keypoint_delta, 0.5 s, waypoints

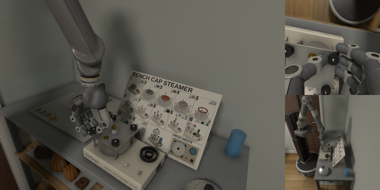R -149 401 503, 0 100 0, -91 -1 42, 21, tips 0 -21 175, 30 15 175, 0 23 178, -30 17 176. Base. Camera 1342, 3 45 89, 100 -7 0

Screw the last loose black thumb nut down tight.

R497500499467500490539500509t500505498i500502501m500493498r500502501 B500500500
